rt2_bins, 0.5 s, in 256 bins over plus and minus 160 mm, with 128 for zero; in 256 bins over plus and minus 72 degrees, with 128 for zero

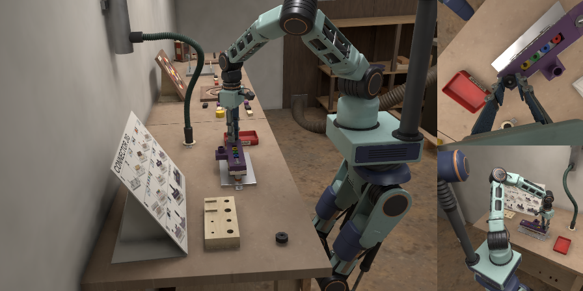R 444 -122 959, 0 0 -100, 44 90 0, 28. Base. Camera 515 1208 1503, -1 -92 -40, -100 3 -5

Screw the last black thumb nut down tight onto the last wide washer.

0 128 127 129 128 128 128 180 128 128 128
